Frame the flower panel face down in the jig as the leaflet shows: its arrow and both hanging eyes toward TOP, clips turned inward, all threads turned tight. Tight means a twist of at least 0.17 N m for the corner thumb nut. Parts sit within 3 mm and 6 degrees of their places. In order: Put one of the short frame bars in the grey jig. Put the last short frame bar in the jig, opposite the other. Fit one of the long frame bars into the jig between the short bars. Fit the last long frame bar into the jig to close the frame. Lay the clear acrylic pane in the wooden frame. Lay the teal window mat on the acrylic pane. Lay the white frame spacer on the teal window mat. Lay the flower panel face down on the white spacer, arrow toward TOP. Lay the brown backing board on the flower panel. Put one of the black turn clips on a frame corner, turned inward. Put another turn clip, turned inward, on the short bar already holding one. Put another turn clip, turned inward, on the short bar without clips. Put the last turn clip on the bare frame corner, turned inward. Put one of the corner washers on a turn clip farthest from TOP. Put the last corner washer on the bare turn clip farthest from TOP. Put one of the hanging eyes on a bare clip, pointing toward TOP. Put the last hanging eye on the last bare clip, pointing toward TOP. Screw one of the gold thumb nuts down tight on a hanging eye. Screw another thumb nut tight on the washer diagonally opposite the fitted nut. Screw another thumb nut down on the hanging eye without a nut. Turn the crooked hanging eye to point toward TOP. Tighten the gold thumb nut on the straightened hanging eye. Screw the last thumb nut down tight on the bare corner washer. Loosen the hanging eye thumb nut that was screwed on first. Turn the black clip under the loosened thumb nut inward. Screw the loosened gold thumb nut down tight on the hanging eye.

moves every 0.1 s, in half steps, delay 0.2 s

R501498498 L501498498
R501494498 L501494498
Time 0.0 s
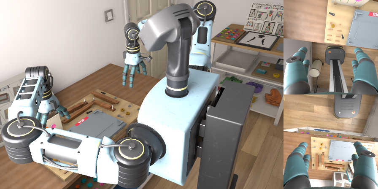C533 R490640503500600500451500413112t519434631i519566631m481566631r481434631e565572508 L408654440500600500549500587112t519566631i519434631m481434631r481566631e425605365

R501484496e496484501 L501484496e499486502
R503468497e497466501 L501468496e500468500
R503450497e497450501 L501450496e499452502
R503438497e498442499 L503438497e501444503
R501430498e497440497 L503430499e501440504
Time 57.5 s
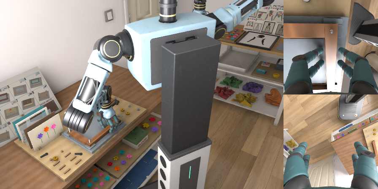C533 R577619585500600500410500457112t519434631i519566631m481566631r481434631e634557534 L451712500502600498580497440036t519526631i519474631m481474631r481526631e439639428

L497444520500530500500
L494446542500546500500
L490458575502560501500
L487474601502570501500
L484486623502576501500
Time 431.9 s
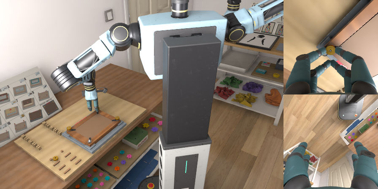C533 R619619578500600500401500486112t519434631i519566631m481566631r481434631e658557512 L426706535499600500508500400017t519516630i519483630m481495630r481505630e421617467

L505498510500576500500
L505498510500576500500
L508498509500576500500
L508498507500576500500
L510498508500578500500
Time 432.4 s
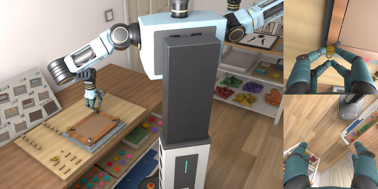C533 R619619578500600500401500486112t519434631i519566631m481566631r481434631e658557512 L426706538500600500452500412017t519516630i519483630m481495630r481505630e417612473

L511498506500578500500
L511498504500576500500
L512498502500572500500
L510498501500564500500
L508498501500550500500
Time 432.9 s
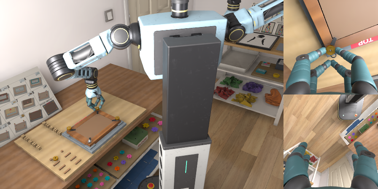C533 R619619578500600500401500486112t519434631i519566631m481566631r481434631e658557512 L428706540500600500412500453018t519516630i519482631m481495630r481505630e415610477

L507498498500536500500
L499498496500494500500
hold
L498500493t499483493i501528486
hold
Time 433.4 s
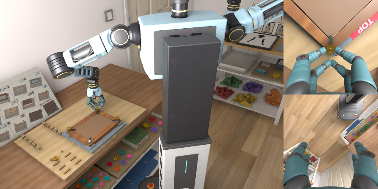C533 R619619578500600500401500486112t519434631i519566631m481566631r481434631e658557512 L429706541500600501401500484017t519516630i519482631m481495630r481505630e415609478

hold
L502498494500502500500
L504498495500512500500
L506500496498524499500
L508500496498534499500
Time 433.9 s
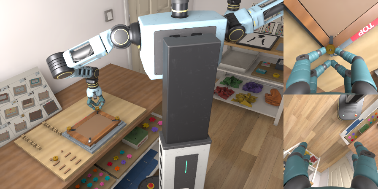C533 R619619578500600500401500486112t519434631i519566631m481566631r481434631e658557512 L429706541500600501403500478017t518516630i519482631m481495630r481505630e415609478

L508500494498534499500
L506498494500524500500
L503498492500512500500
hold
hold
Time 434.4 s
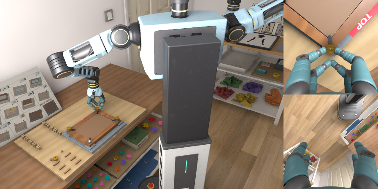C533 R619619578500600500401500486112t519434631i519566631m481566631r481434631e658557512 L430706541500600500400500499017t518516630i519483631m481495630r481505630e415609479

hold
L502500494499508502500
L504500493499520502500
L504500493498524499500
hold
